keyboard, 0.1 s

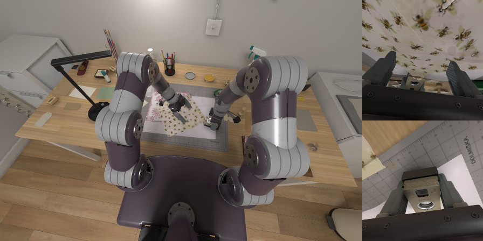R 194 651 350, 4 100 -2, -48 0 -88, 56. L 31 651 420, 57 80 -20, 35 -1 94, 94. Base. Camera 684, 0 87 50, 100 0 0

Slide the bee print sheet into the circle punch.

R> x10 L> f4
